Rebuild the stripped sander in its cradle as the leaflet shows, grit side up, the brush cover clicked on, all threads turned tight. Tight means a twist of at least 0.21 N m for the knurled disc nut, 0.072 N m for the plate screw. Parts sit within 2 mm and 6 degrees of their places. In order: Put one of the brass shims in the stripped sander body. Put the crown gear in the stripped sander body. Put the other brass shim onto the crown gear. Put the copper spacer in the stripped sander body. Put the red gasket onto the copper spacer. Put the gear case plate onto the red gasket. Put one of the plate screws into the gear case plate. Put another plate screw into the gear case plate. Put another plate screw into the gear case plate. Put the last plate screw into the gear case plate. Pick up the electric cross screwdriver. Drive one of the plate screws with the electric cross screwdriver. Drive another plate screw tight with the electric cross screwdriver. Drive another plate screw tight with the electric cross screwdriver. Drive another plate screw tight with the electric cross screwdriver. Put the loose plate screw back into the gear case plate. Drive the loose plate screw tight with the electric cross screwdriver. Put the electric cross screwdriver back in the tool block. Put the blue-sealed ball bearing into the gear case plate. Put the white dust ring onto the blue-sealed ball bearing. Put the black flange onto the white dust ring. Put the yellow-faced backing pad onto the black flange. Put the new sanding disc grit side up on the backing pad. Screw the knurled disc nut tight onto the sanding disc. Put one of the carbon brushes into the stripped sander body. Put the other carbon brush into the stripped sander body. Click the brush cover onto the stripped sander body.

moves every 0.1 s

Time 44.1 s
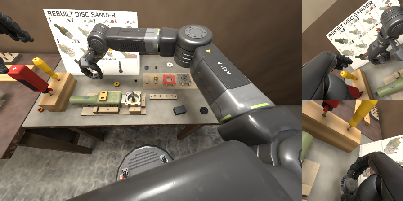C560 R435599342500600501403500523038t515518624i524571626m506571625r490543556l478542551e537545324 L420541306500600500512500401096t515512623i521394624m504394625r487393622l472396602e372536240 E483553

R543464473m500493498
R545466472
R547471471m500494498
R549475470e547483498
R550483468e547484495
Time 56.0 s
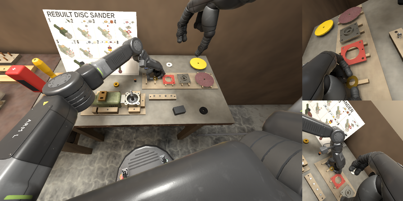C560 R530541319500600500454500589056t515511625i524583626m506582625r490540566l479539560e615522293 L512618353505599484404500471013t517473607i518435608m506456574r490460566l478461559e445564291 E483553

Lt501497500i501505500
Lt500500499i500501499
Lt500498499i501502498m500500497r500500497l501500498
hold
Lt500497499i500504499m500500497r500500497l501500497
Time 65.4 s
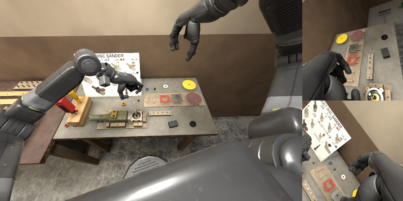C554 R526545331500600500454500589056t515511625i524583626m506582625r490540566l479539560e604539312 L479596325509599485415500448021t517478607i517428608m506456574r490460566l478461559e395573275 E483553

L489490502500499500500t500497499i500503499m500500499r500500499l500500499
L478483506500498500500t500500499i500501500m500500501r499500500l501500500
L462482511500496500500t500498500i500502500m500500499
L449487514500495500500t500501500i500499500m500500501r500500501l500500501
L441491517500494500500
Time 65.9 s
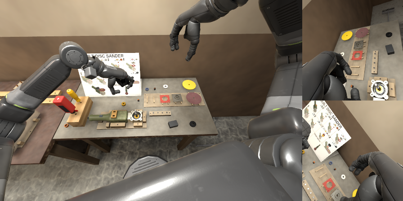C554 R526545331500600500454500589056t515511625i524583626m506582625r490540566l479539560e604539312 L467591329509599486417500444018t517476606i517430607m506456574r490460566l479461559e390570272 E483553

L439492518500494500500t500501500
L441494518500494500500
L441494517500494500500
L441495515500494500500
L440494513501493500500
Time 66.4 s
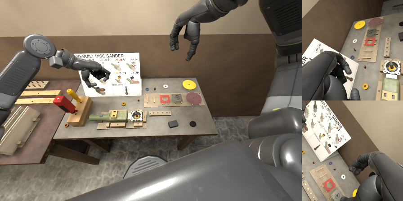C554 R526545331500600500454500589056t515511625i524583626m506582625r490540566l479539560e604539312 L439588338511598486423500436019t517477606i517429607m506457575r490460566l478461560e383568265 E483553

L439495511501491500500e487489487
L439496509500490501500
L438497505500489501500
L439497502500488500500
L438498498500487500500
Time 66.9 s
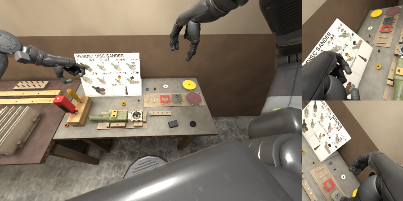C554 R526545331500600500454500589056t515511625i524583626m506582625r490540566l479539560e604539312 L413587342513598489433500426019t517477606i517429607m506457575r490460566l478461560e378564258 E483553

L438502494500486500500
L441509489500485501500
L445518485500485501500
L453529481500486501500
L461538478501488500500e488510465
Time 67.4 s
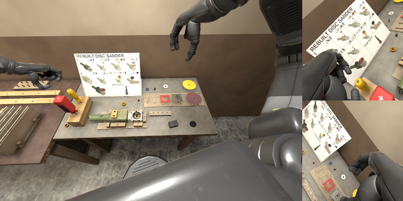C554 R526545331500600500454500589056t515511625i524583626m506582625r490540566l479539560e605539312 L383593338516598492454500411019t517477606i517429607m506457575r490460566l478461560e373565247 E483553

L470547476501489500500
L478550475500491500500
L485553474500492500500
L489553474500494500500
L492555474500494501500
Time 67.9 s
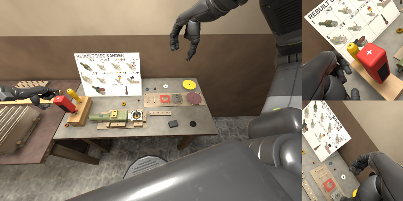C554 R526545331500600500454500589056t515511625i524583626m506582625r490540566l479539560e605538313 L373617326517598495468500405019t517477606i517429607m506457575r490460566l478461560e370572231 E483553

L493556474500495501500
L493555475500495500500
L493555476500495500500
L494548482500496500500e504511488
L497538488e504510496
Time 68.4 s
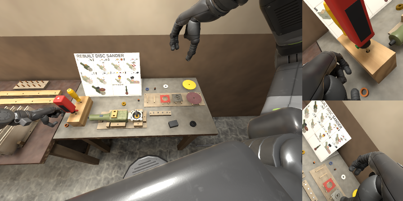C554 R526545331500600500454500589056t515511625i524583626m506582625r490540566l479539560e605538313 L369641316517598496475500403019t517477606i517429607m506457575r490460566l478461560e370578222 E483553

L499522495500499500500
hold
hold
hold
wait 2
L501499500
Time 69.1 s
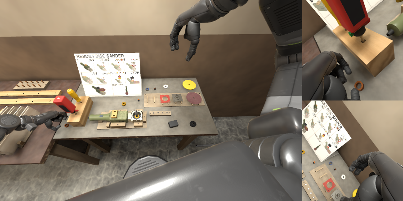C554 R526545331500600500454500589056t515511625i524583626m506582625r490540566l479539560e605539313 L368649314517598496477500403019t517477606i517429607m506457575r490460566l478461560e371580222 E483553

L502498500
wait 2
L501499500
hold
L501501500
L501513500
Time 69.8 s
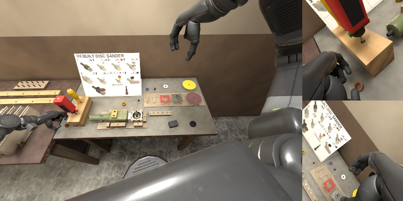C554 R526545331500600500454500589056t515511625i524583626m506582625r490540566l479539560e605539313 L369650314517598496477500403019t517477606i517429607m506457575r490460566l478461560e371580222 E483553

L501526500
L501528500
L500520499
L500510499
L501505499
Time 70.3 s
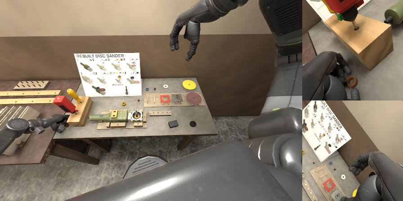C554 R526545331500600500454500589056t515511625i524583626m506582625r490540566l479539560e605539313 L369660314517598496477500403019t517477606i517429607m506457575r490460566l478461560e374585224 E483553

L501501500
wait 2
L501500500t500498500i500502500
Lt501495500i501504500
Li501504501
Li500504501
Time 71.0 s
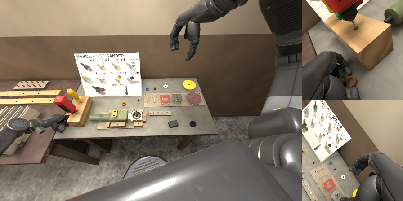C554 R526545331500600500454500589056t515511625i524583626m506582625r490540566l479539560e605539313 L369660314517598496477500403015t517474606i517432607m506457575r490460566l478461560e374586225 E483553

Li500505500
Lt500499501i500505500
Lt500498500i501505500
Lt500497500i500502500
Lt500500499i500501499m500500499r500500499l500500499
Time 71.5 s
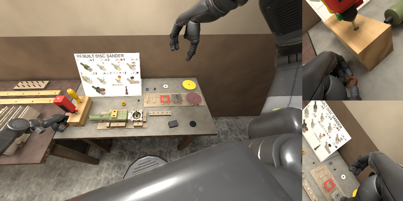C554 R526545331500600500454500589056t515511625i524583626m506582625r490540566l479539560e604539313 L369660314517598496477500403009t517471606i518438608m506457575r490460566l478461560e374586225 E483553

Lt500498499i500503498m500500497r500500497l501500497
hold
Lt500497500i500504499m500500497r500500497l501499497
Lt500497499i501504499m500500497r500500497l500500497
Lm500500497r500500497l500500498
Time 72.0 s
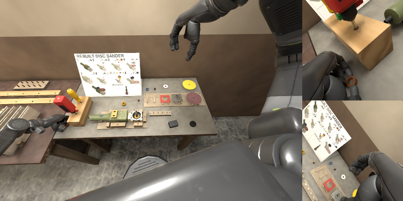C554 R526545331500600500454500589056t515511625i524583626m506582625r490540566l479539560e604539313 L369660314517598496477500403008t518470606i518437608m506456570r490460562l479460556e374586225 E483553

Lm500500497r500500497l500500498
hold
Lt500498499m500500497r500499498l500499498
hold
L501498500
L501495500m500499498r499499499l500499499
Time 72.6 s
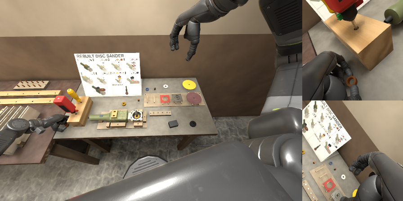C554 R526545331500600500454500589056t515511625i524583626m506582625r490540566l479539560e604539313 L369660314517598496477500403008t518470606i518437608m506456566r490459558l478460553e374586224 E483553

L501488495
L502481486501499500500
L504481471501497500500
L508487455500496500500
L520491452500496500500
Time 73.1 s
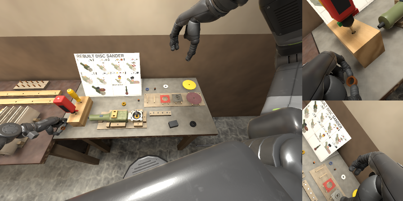C554 R526545331500600500454500589056t515511625i524583626m506582625r490540566l479539560e605539312 L370654307517599497479501402009t518470606i518437608m506455564r490459558l478459552e370578213 E483553

L537491461500496500500
L551488477500497499500
L557485488500497499500
L559485494500497499500
R501500501 L560484498
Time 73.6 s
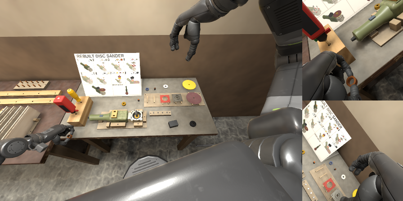C554 R526545331500600500454500589056t515511625i524583626m506582625r490540566l479539560e605539313 L389649294517599498485501401009t518470606i518437608m506455564r490459558l478459552e368566202 E483553

L559484500499498500500
L559484502499498500500e502514508
L558484504500497499500e503519511
L558484505500497499500
L558484505
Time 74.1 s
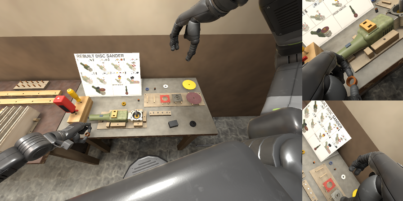C554 R526545331500600500454500589056t515511625i524583626m506582625r490540566l479539560e604539313 L420641294518598498489500401009t518470606i518437608m506455564r490459558l478459552e369573206 E483553

L559484506500498500500
L558484507500498500500
L558484508500498500500
L558484509500498500500
L559484510500498500500
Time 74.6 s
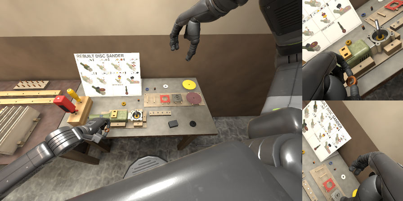C554 R526545331500600501454500589056t515511625i524583626m506582625r490540566l479539560e604539313 L447634297518598499492500400009t518470606i518437608m506455564r490459558l478459552e378594220 E483553

L558484511500497500500
L557484513e546534554
L556484518500497500500e550527557
L551485524500497501500e551518556
L540488534500496500500e546510550
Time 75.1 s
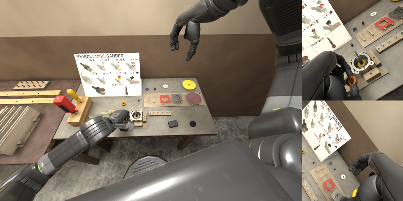C554 R526545331500600500454500589056t515511625i524583626m506582625r490540566l479539560e604539313 L474627305518598500497500400009t518470606i518437608m506455564r490459558l478459552e400610245 E483553

L524491545500496500500e534500542
L507498548500496500500e520495530
L499504541500497500500e511495518
L496507526e505497508
Le501499502
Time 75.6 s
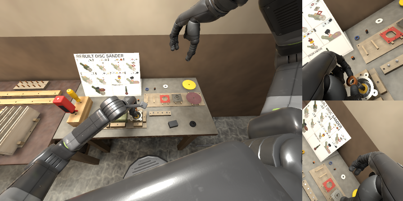C554 R526545331500600500454500589056t515511625i524583626m506582625r490540566l479539560e604539312 L480627324517599500502499400009t518470606i518437608m506455564r490459558l478459552e410609258 E483553

L498500502
L499499499
hold
hold
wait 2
L498500498
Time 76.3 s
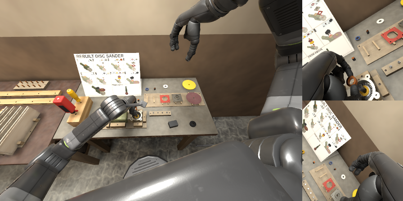C554 R526545331500600500454500589056t515511625i524583626m506582625r490540566l479539560e604539312 L479627325517598500502500400009t518470606i518437608m506455564r490459558l478459552e410609259 E483553

hold
hold
hold
L499503501499499498500
L500506502497498497500
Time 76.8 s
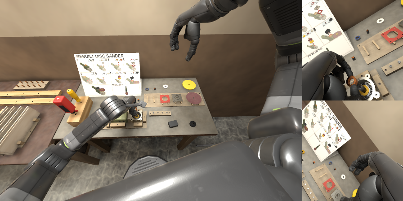C554 R526545331500600500454500589056t515511625i524583626m506582625r490540566l479539560e604539312 L479628325518598500503499400009t518470606i518437608m506455564r490459558l478459552e410609258 E483553

L500509501
L500508500
L499506499
hold
hold
hold
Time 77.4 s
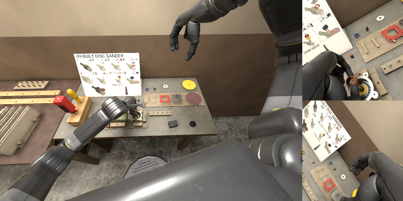C554 R526545331500600500454500589056t515511625i524583626m506582625r490540566l479539560e604539312 L479631325520598498504497400009t518470606i518437608m506455564r490459558l478459552e410610257 E483553

L499506499
L499513499
L499519499
L499519499
L499520499
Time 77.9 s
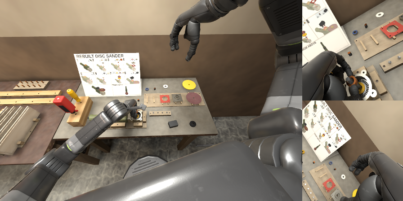C554 R526545331500600500454500589056t515511625i524583626m506582625r490540566l479539560e604539312 L479637325520598498504497400009t518470606i518437608m506455564r490459558l478459552e410612254 E483553

L499519499
L500520499
L500518499
L499512499
hold
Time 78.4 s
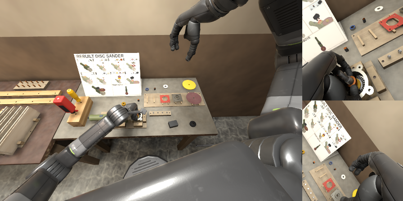C554 R526545331500600500454500589056t515511625i524583626m506582625r490540566l479539560e604539313 L479645325520598499504498400009t518470606i518438608m506455564r490459558l478459552e411614251 E483553

hold
hold
L499503499
L499502499
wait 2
L499499500500500500500
hold
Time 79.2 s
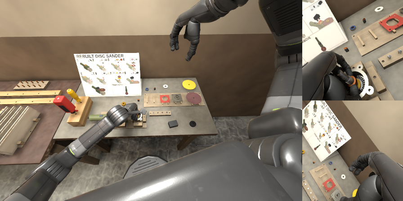C554 R526545331500600500454500589056t515511625i524583626m506582625r490540566l479539560e604539313 L479645325520598499504499400009t518470606i518437608m506455564r490459558l478459552e411614251 E483553

hold
hold
L499499500500500500500
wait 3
Li500503499r500499500
Lt500499500i500501500r500499500
Lt500501500i500499500r500501500
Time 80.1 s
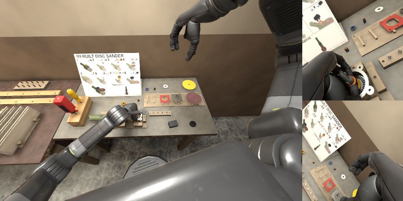C554 R526545331500600500454500589056t515511625i524583626m506582625r490540566l479539560e604539313 L479645325520598500504499400009t518470607i518437608m506455564r490458558l478459552e411614251 E483553

Lt500502500i500498500r500501500
Lt500502500i500498500
Lt500503500i500497500
Lt499505501i499495500m500500502r500500502l500500501
Lt499503500i499494500m500501505l500500503
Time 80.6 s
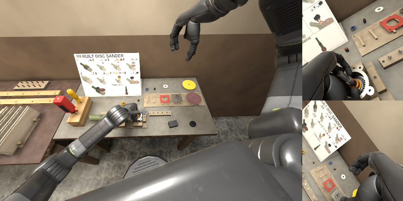C554 R526545331500600500454500589056t515511625i524583626m506582625r490540566l479539560e604539313 L479644326520598500504499400015t518474607i518434608m506455565r490459558l478459552e411614251 E483553

Li499495500m500500506r500499504l501502505
Lt500500499m500500506r500500504
Li499498500m500500502l500501502
L500498498499500500500m500500503r500500502l500500502
L500493498498500500500m500500503r500500502
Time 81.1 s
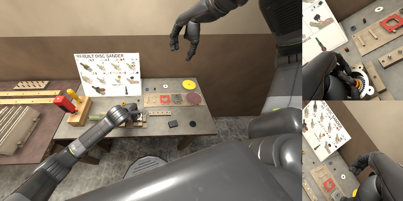C554 R526545331500600500454500589056t515511625i524583626m506582625r490540566l479539560e604539313 L479644325520598499504498400018t517475606i517429607m506456572r490459564l478460558e411614251 E483553

L500482498m500500504r500500502
L500471499i500501500m500500503l500500501
L499466499i500502500m500500501r500501501
L499467499m500500499r500501501
L499478499
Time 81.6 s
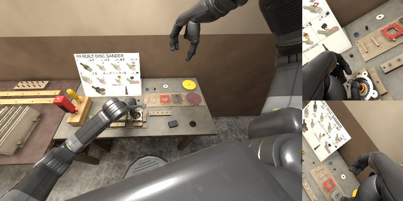C554 R526545331500600500454500589056t515511625i524583626m506582625r490540566l479539560e604539312 L479631325520598498504497400018t517476606i517431607m506456575r490460566l478460559e411611256 E483553

hold
hold
hold
R499503503500502500500t500496500i500503500m500504500 L490488503
R499510508500503500500t500491500i500509500m500509500 L480476506501500501500
R499528513499506500500t500491500i500509500m500509500 L465468512501499502500
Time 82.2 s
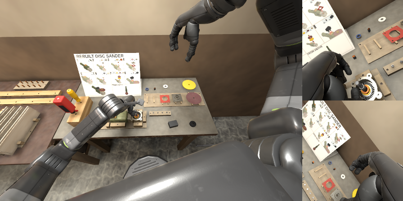C554 R526546332500600500455499589060t515509625i524585626m506584625r490540566l479539560e604539313 L478628326520598498504497400017t517476606i517431607m506456574r490460566l478460559e409609258 E483553

R499544516500507500500t500494500 L455470515501499503500e473478505
R499556518500507500500 L447471518501498503500
R500557518500507500500m500501500 L446471518501498504500
R500557518500508500500 L446471517500498505500
R500557517501508500500 L448471517500498506500
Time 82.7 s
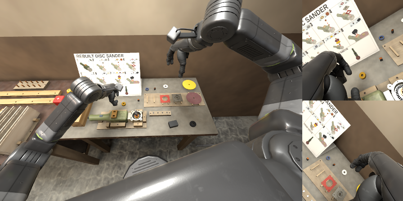C554 R527571341500600499467501594075t515502625i524592626m506592625r490540566l479539560e608550309 L453613334513599500507499400017t517476606i517431607m506456574r490460566l478460559e397598259 E483553

R499558518501508500500 L447471517500497507500
R499558518500507500500e500519497 L449471517500497507500
R500557518500508500500 L456475515500497507500
R500557518500508500500 L464479512500497507500
R500557518501508500500 L480488506500498505500
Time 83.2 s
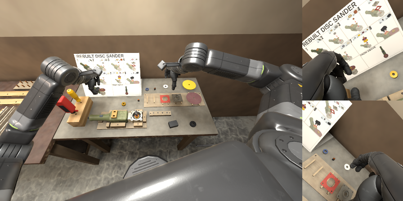C554 R527599350500600499479501598075t515502625i524592626m506592625r490540566l479539560e609560308 L431601342502600500511500401017t517476606i517431607m506456574r490460566l478460559e390588261 E483553

R500557518501507500500 L491494502
R500558518501508500500
R500557518501508500500e489522503
R500556518501508500500e487521504
R500555517501507500500
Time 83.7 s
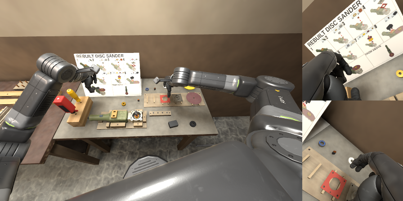C554 R527626359500600499491501600075t515502625i524592626m506592625r490540566l479539560e604571309 L429600343500600500512500401017t517476606i517431607m506456574r490460566l478460559e390587261 E483553

R500549512500505500500
R500539507500503500500
R500523503
R500508501501501500500 L500499498
hold
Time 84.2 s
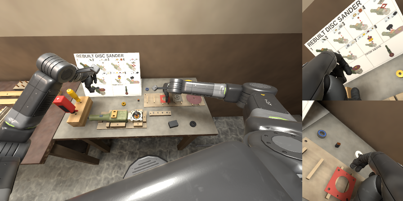C554 R527643363500600499496501600075t515502625i524592626m506592625r490540566l479539560e600578309 L429600343500600500512500401017t517476606i517431607m506456574r490460566l478460559e390586261 E483553

R499498499
hold
hold
R500513502
R500525505
